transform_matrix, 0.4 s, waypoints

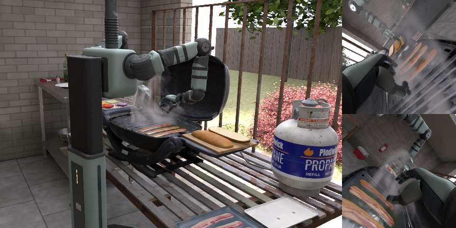R 339 -92 383, 5 57 -82, 7 82 57, 44, tips 13 11 104, 20 68 106, 5 67 105, -8 34 56. L 416 161 367, -2 -26 -96, 9 96 -26, 31, tips 13 -10 91, 13 -70 92, 5 -36 62, -9 -34 56. Base. Camera -898 -1306 772, 71 67 -24, 69 -72 2
right matrix: -0.996 0.074 0.052 0.339 0.091 0.818 0.569 -0.092 0.000 0.571 -0.821 0.383; gripper: 0.044; thumb: 0.013 0.011 0.104; index: 0.020 0.068 0.106; middle: 0.005 0.067 0.105; ring: -0.008 0.034 0.056
left matrix: -0.996 0.093 -0.017 0.416 0.094 0.960 -0.263 0.161 -0.008 -0.263 -0.965 0.367; gripper: 0.031; thumb: 0.013 -0.010 0.091; index: 0.013 -0.070 0.092; middle: 0.005 -0.036 0.062; ring: -0.009 -0.034 0.056
base: 0.000 0.000 0.000

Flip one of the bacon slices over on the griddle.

right matrix: -0.996 0.075 0.051 0.339 0.091 0.816 0.570 -0.094 0.001 0.573 -0.820 0.383; middle: 0.005 0.068 0.105
left matrix: -0.996 0.090 0.011 0.400 0.090 0.996 -0.001 0.052 -0.011 0.000 -1.000 0.295; thumb: 0.013 -0.009 0.091; index: 0.012 -0.070 0.092
